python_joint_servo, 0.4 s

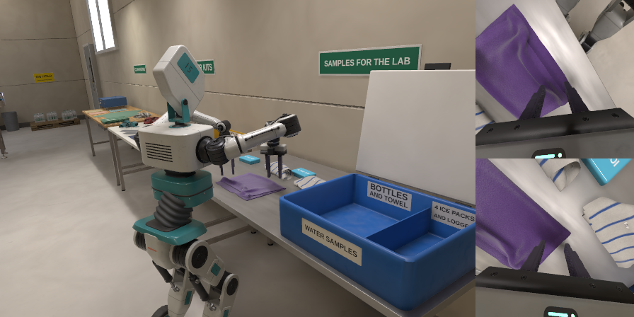R joints 111 44 -115 99 -77 78 39, 478 -230 84, 0 0 -100, 20 -98 0, 50. L joints 109 17 -109 103 -74 74 -57, 404 29 83, 0 0 -100, -67 74 0, 50. Torso joints 301. Base. Camera -962 -1156 687, 75 60 -28, 61 -79 -7
right.servo_j([1.934, 0.764, -2.008, 1.721, -1.339, 1.361, 0.673])
right.gripper.move(0.050)
left.servo_j([1.909, 0.295, -1.898, 1.793, -1.295, 1.286, -0.996])
left.gripper.move(0.050)
torso.move(0.301)
base.move(0.000, 0.000, 0.000)

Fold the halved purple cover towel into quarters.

right.servo_j([1.907, 0.727, -2.012, 1.624, -1.326, 1.356, 0.798])
left.servo_j([1.879, 0.190, -1.872, 1.759, -1.310, 1.290, -1.139])
